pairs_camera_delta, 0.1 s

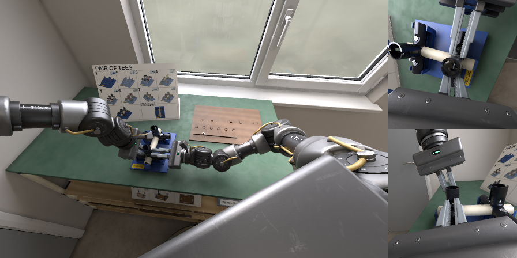R -169 101 658, -99 -9 8, 12 -87 48, 10. L -225 96 660, 11 42 90, -12 91 -41, 8. Base. Camera 655, 0 -63 -77

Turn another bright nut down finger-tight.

R: position x=+0 y=+0 z=+0 rotation rx=-6.4 ry=-0.7 rz=+0.7 grip=-3 | L: position x=+0 y=+0 z=+0 rotation rx=+0.0 ry=+0.1 rz=+0.0 grip=-8
